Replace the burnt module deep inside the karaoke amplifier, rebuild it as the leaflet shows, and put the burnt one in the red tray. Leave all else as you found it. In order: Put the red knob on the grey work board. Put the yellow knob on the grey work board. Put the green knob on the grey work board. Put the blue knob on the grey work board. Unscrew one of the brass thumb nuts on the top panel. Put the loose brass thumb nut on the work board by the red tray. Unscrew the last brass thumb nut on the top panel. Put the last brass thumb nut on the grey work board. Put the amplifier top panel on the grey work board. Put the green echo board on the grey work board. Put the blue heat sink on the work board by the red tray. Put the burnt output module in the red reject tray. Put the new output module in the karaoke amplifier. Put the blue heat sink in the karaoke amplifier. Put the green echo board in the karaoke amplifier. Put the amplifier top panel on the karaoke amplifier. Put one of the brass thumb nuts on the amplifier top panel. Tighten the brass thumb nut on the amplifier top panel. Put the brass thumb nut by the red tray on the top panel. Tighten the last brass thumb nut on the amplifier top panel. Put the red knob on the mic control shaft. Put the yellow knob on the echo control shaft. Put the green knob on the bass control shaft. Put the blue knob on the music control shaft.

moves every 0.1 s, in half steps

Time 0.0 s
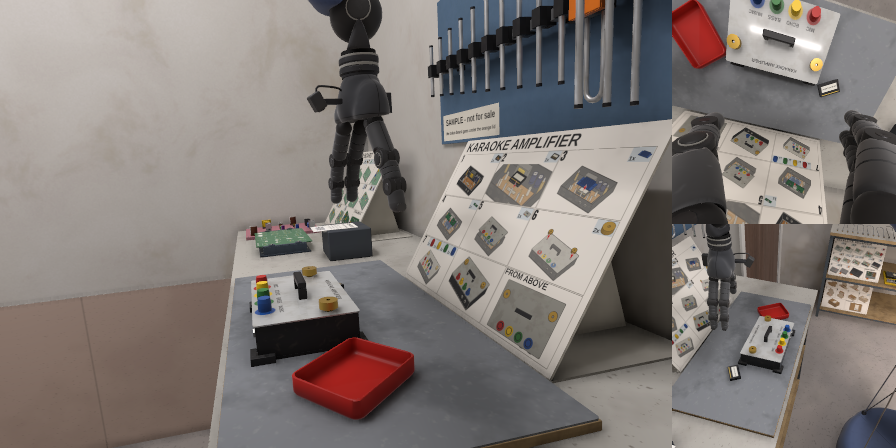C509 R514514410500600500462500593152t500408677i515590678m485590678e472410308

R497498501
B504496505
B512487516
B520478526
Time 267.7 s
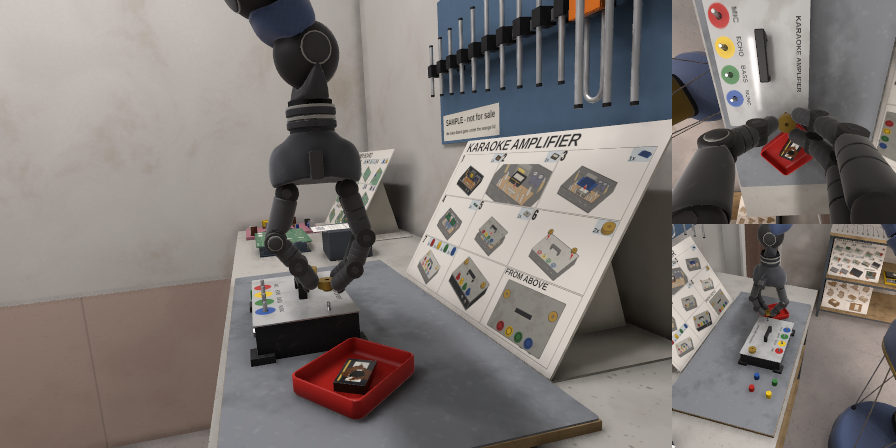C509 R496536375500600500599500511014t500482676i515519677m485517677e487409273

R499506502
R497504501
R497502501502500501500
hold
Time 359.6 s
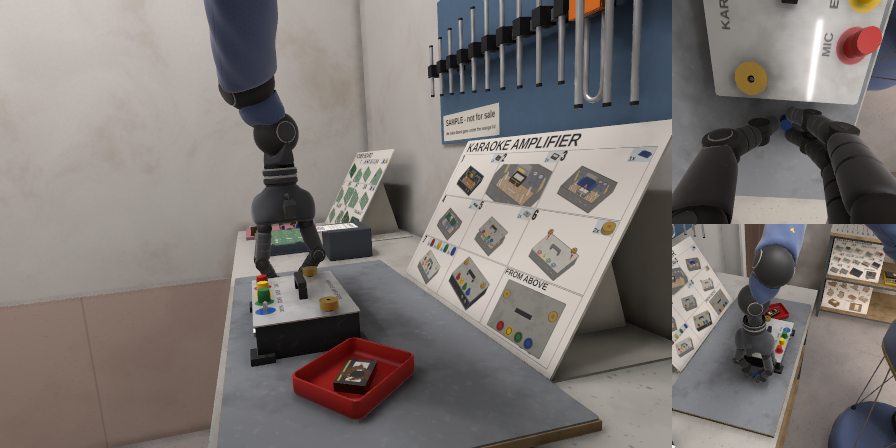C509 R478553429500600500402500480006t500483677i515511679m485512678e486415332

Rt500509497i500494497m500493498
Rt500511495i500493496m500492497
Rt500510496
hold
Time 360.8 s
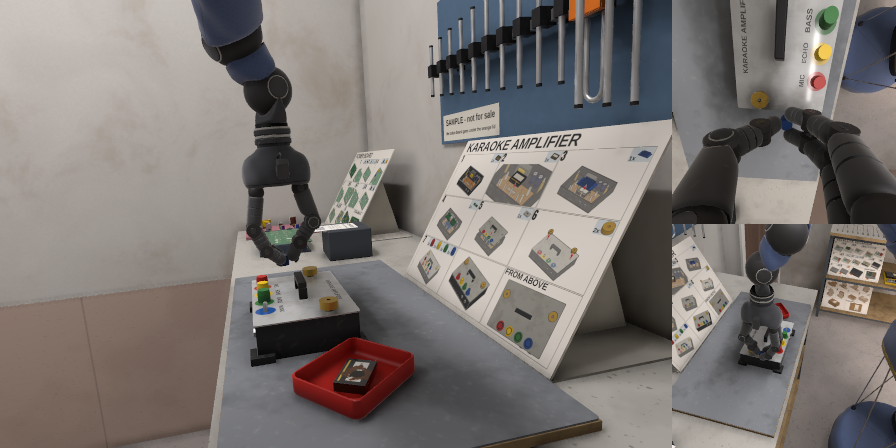C509 R478535418501600501402501480002t500486676i515510678m485510678e482405318

R494460406t500511496i500492497m500492497e497476405
R494472400t500512495i500491497m500491497e500484401
R495482398t500513494i500490496m500490496e500492399
R495492398e501498404
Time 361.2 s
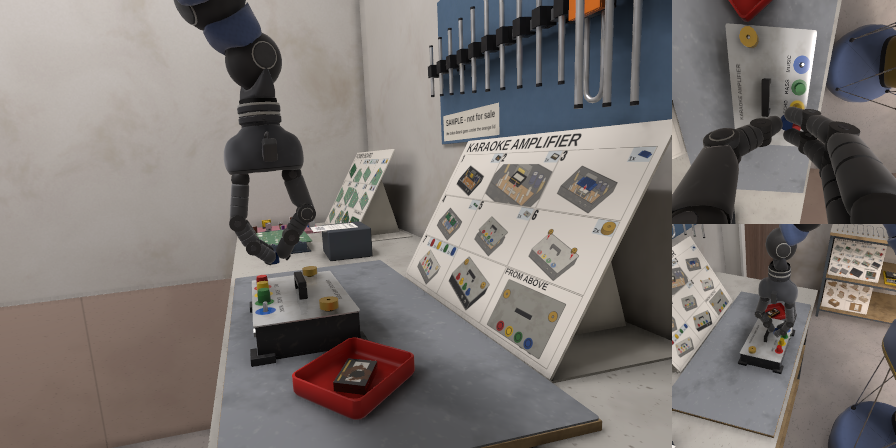C509 R477530399501600501402501480001t500486676i515510678m485510678e481401296

R493500401e501504410
R494510418e504508428
R496520440e507514450
R498522466t500510496i500492497m500492497
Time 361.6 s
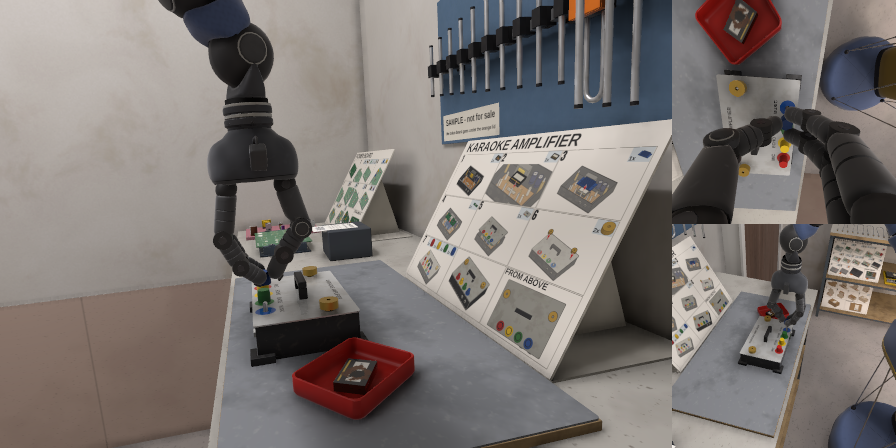C509 R476533380500600501402501480001t500487676i515510678m485510678e482402279

R496522486t500509496i500493497
R497516497m500493497
R498510499
R498504499
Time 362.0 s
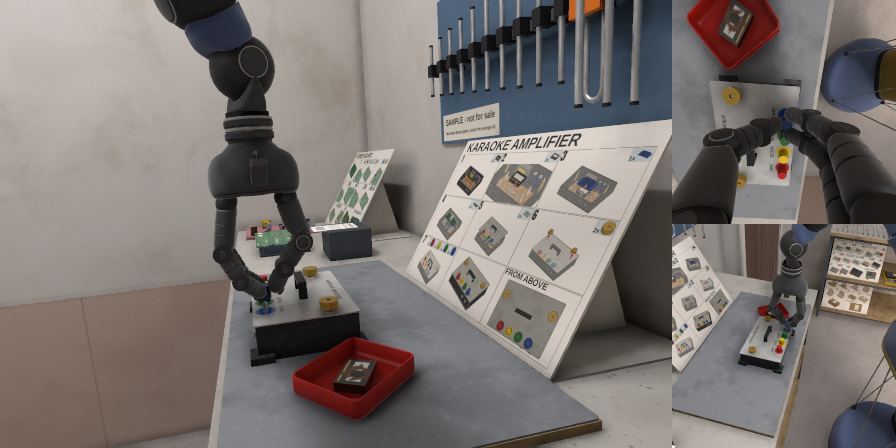C509 R477537379500600500402500480002t500486676i515510678m485510678e483404278

hold
R497500501
hold
hold
hold
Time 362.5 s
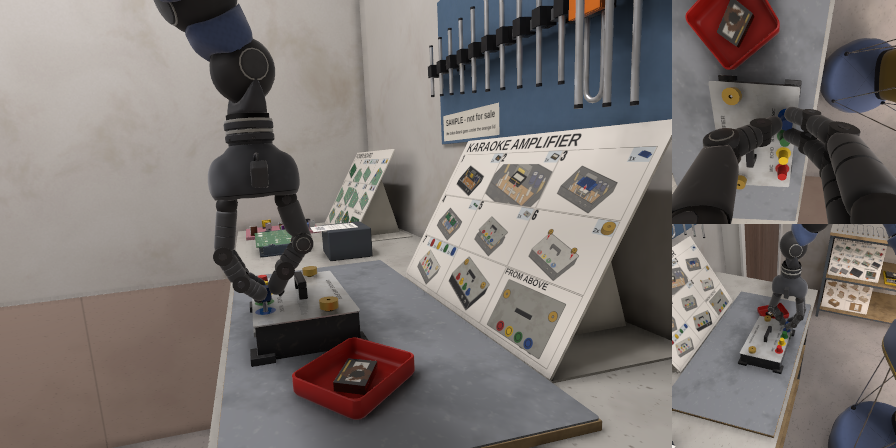C509 R477537378500600500402500480002t500486676i515510678m485510678e484404279

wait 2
R497500501
R497504501
R497508501
R497508501
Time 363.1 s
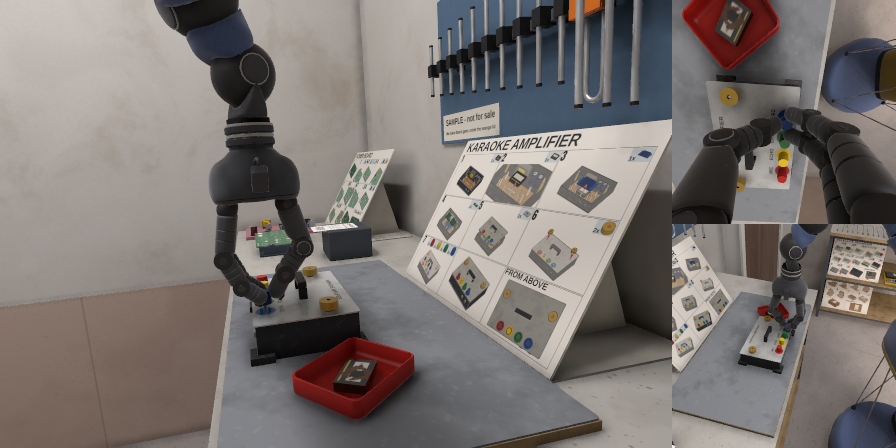C509 R476539379500600500402500480002t500486676i515510678m485510678e484405279

R497506501
hold
hold
hold
R497504501
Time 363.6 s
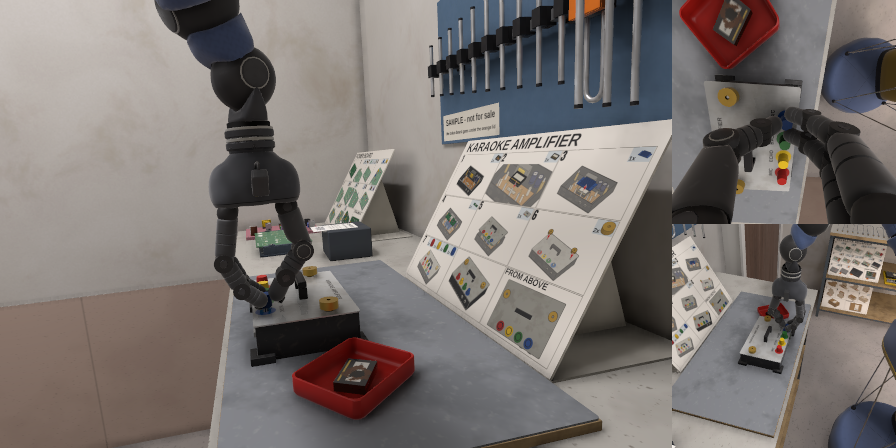C509 R476540379500600500402500480002t500486676i515510678m485510678e485405280

R497512501
R498516499
R498514499e507508504
R498514499t500511496i500492497m500492497e505506504
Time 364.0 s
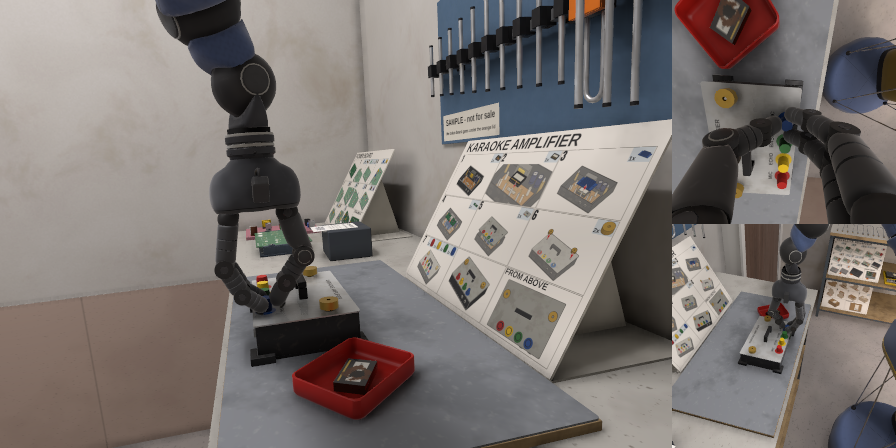C509 R477542379500600500402500480001t500486676i515510677m485510677e486406281

Rt500512495i500491497m500491497
Rt500513495m500490497
hold
Rt500512495i500491496
R496504501t500508497i500495498m500495498
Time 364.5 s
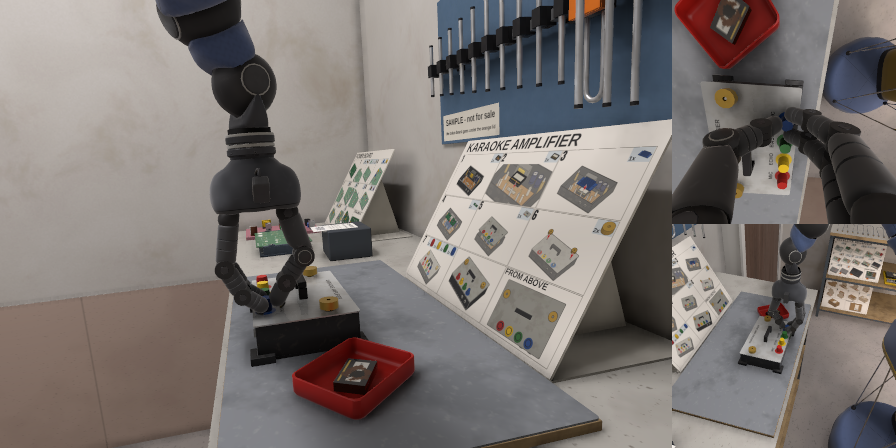C509 R477542379500600500402500480001t500487676i515510677m485510677e486406281

R496496501t500499500i500503500m500503500
R498496499t500494501i500508501m500508501
Rt500493501i500508501m500509501
Rt500494501i500508501m500508501
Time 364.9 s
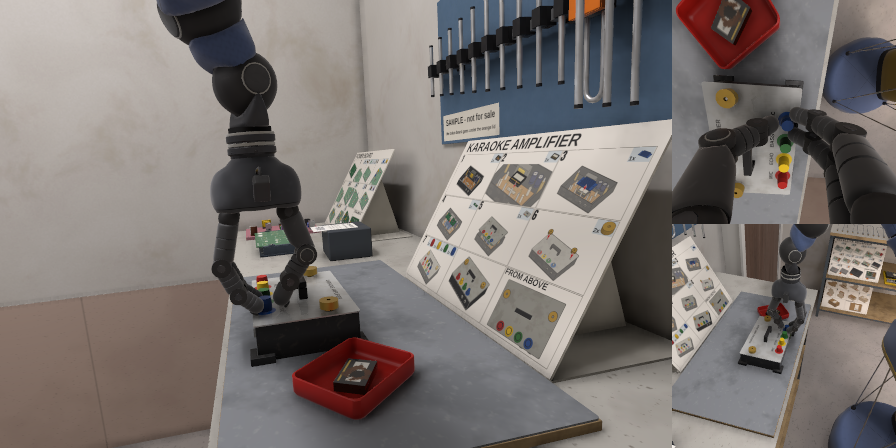C509 R477541379500600500402500480012t500482676i515516678m485516678e485406280

R496496501i500504500
R496488501t500499500i500501500m500501500
R497478501t500496500i500503500m500503500
R497464501t500488500i500511500m500511500
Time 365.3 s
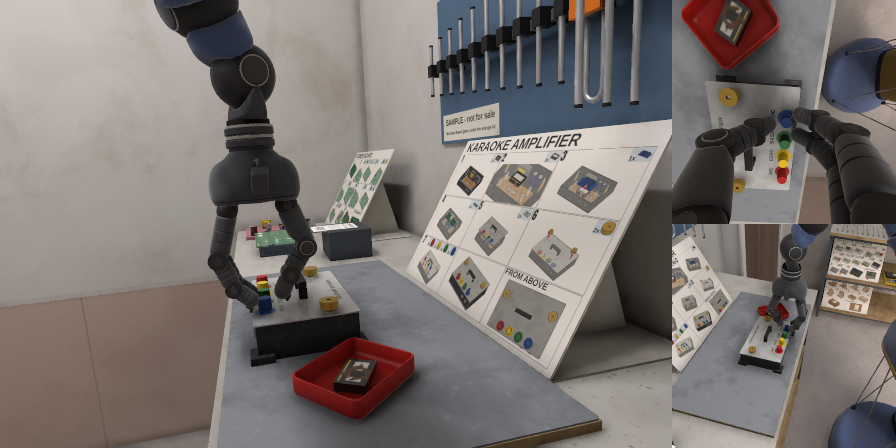C509 R477538379500600500402500480022t500477677i515521678m485522678e485405279

R497452501t500481500i500519500m500519500e480480483
R496438501t500476500i500525500m500524500e473474479
R491426501t500475500i500526500m500526500e468472475
R484420499e464470474
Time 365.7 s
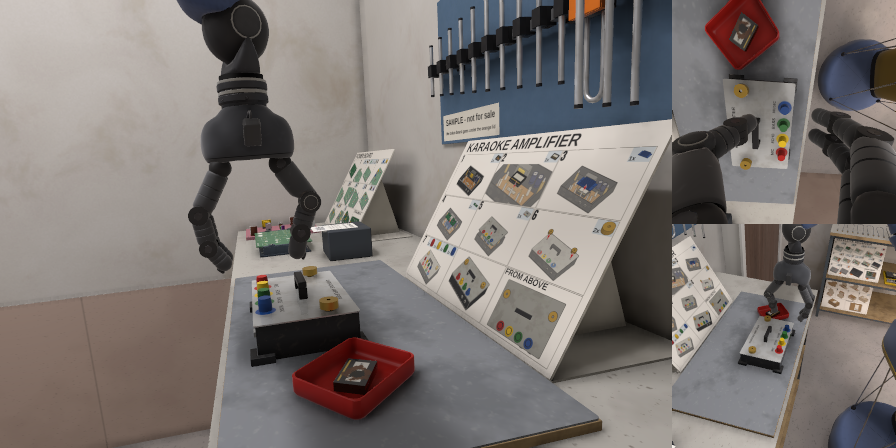C509 R475524378500600501402501480079t500449677i515549679m485549679e478399275

R474422496m500510499e464470476
R464436493e469474478
R458454493e476482482
R460476494e485490487
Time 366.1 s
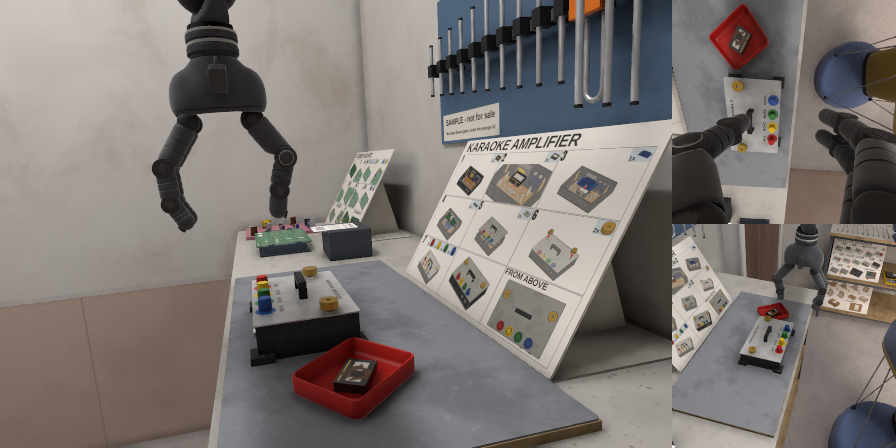C509 R468512377501600501402501480090t500443677i515555678m485555678e471393270

R468490496
R482496498
R492498499
hold
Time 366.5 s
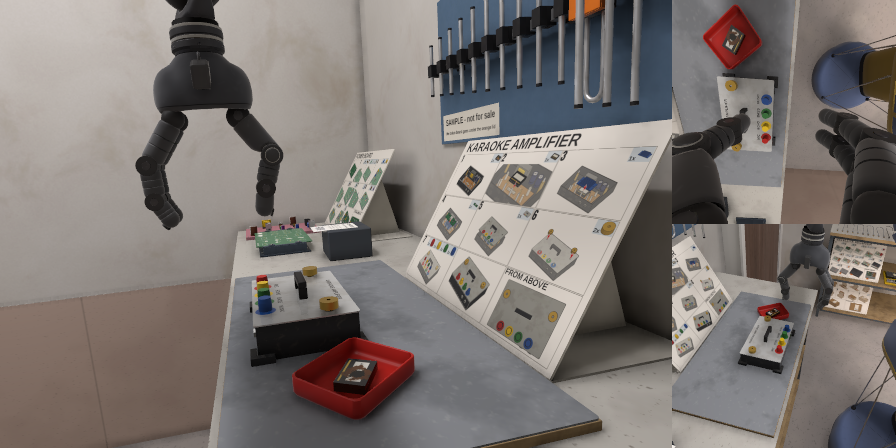C509 R465511376500600500402500480090t500443677i515555678m485556678e469392269

hold
hold
hold
hold
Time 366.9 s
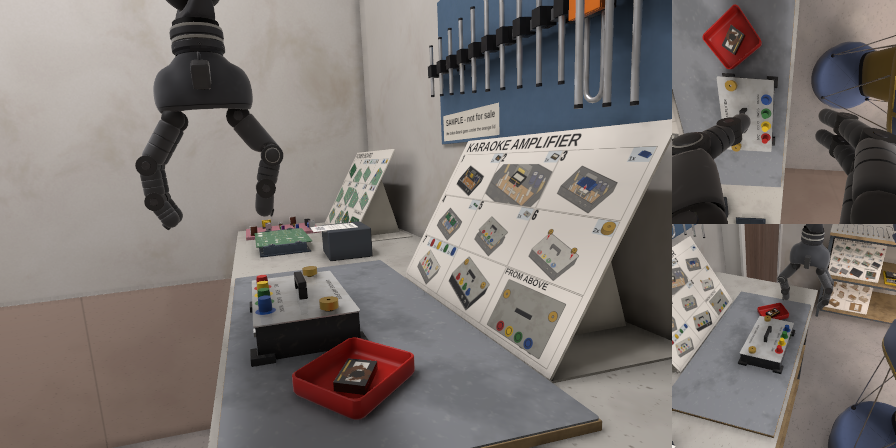C509 R465511376500600500402500480090t500443677i515555678m485556678e469392269

hold
hold
hold
hold
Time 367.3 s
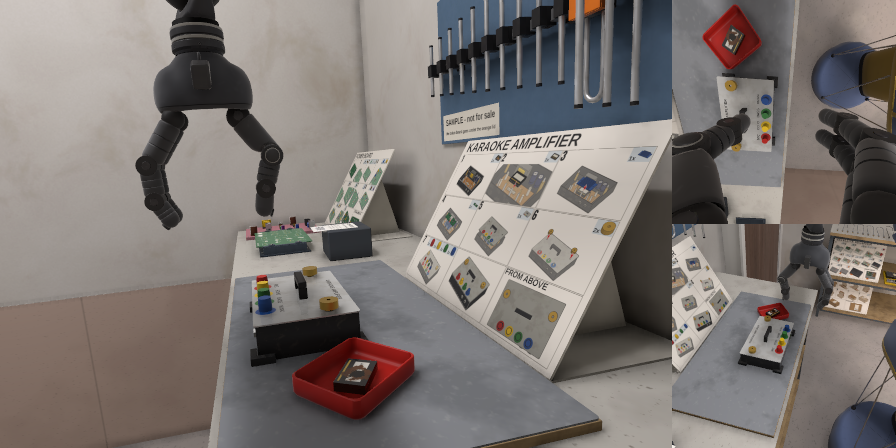C509 R465511376500600500402500480090t500443677i515555678m485556678e469392269

done
